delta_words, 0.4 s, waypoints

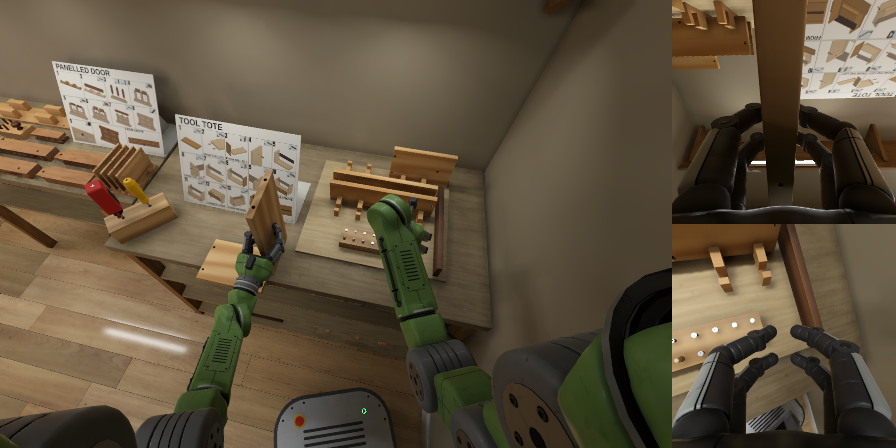R 219 750 438, 42 87 26, 85 -28 -46, 14, tips 18 -15 147, 18 15 146, -18 15 146, -18 -15 146. L -177 696 445, 23 -2 97, -97 -5 23, 9, tips 18 12 146, 18 -13 146, -18 -12 146, -18 12 145. Base. Camera 1662, 0 83 55, 100 0 0

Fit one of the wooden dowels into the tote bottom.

R left 55 down 33 away 42 tipaway 1 tipleft 15t500500500i500500500m500500500r500500500 L down 28 tipnear 2 tipright 2 close 9t500467479i500547462m500548460r500455466 B500500500
